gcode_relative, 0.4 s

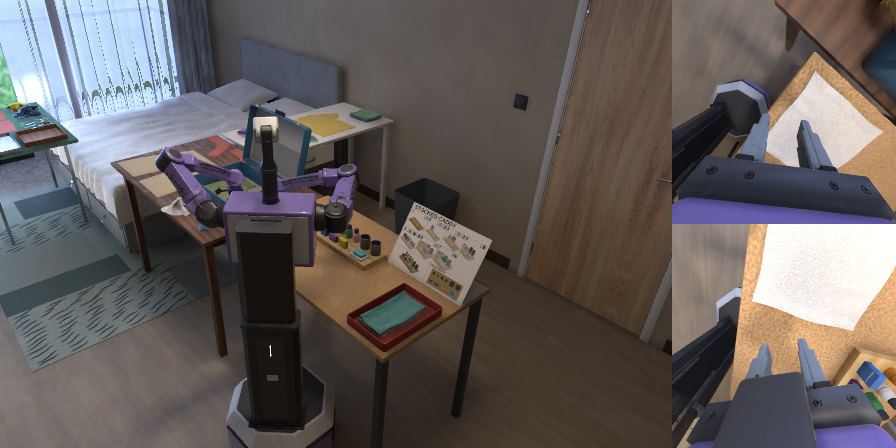R 367 38 959, 0 -1 -100, 94 -35 1, 39. L 439 231 961, 0 0 -100, 93 -36 0, 40. Base. Camera -1691 -316 2207, 86 3 -51, 4 -100 1

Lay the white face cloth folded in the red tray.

T1 G91 G1 X23.1 Y-4.2 Z-21.3 A0.0 B0.1 C-9.5 S39.0
T2 G91 G1 X45.1 Y-20.4 Z-18.4 A0.2 B-0.3 C-8.3 S39.6
